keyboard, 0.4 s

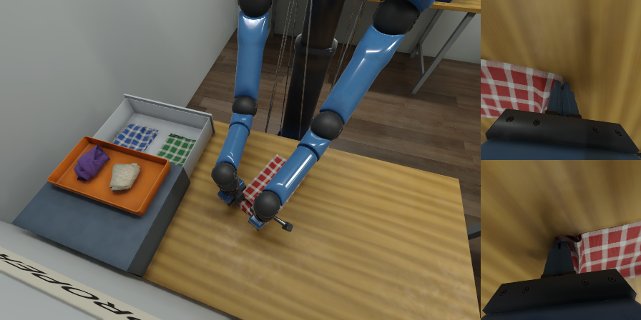R -48 868 365, 13 99 2, 67 -10 74, 3. L 40 871 281, -6 99 10, -68 3 -73, 4. Base. Camera 885, -3 84 54, 100 4 0

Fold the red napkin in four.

R> a1 s2 L> x1
